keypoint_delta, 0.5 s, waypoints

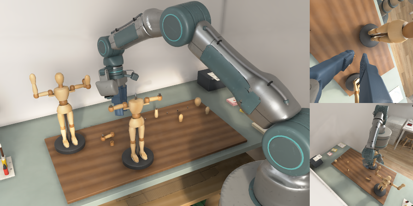R -131 675 1065, 9 97 -24, -29 -21 -93, 21. Camera 844, 0 51 86, 100 0 0

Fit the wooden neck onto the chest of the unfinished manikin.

R480612493462503510454503513
